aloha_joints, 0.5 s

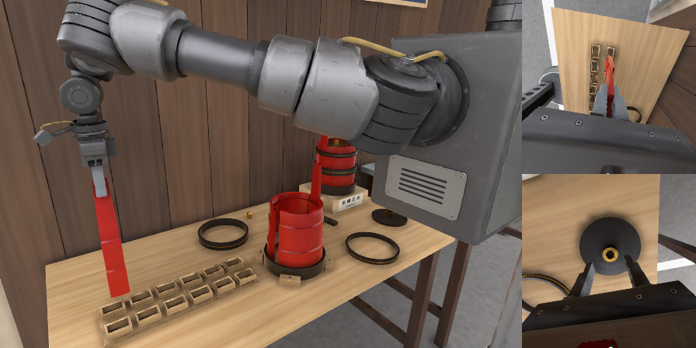R joints 81 49 -124 79 -49 2 -57, 498 -468 76, -1 0 -100, -1 -100 0, 54. L joints 115 48 -130 66 -77 23 9, 563 548 348, 0 0 -100, 99 -10 0, 8. Torso joints 824. Base. Camera -191 620 631, 78 -52 -35, -56 -83 0
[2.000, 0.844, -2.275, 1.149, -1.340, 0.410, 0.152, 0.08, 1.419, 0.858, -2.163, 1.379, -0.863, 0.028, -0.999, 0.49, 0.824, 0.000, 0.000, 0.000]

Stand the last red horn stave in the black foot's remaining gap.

[2.046, 0.801, -2.184, 1.643, -1.291, 0.309, 0.157, 0.06, 1.419, 0.858, -2.163, 1.379, -0.863, 0.029, -1.000, 0.49, 0.824, 0.000, 0.000, 0.000]
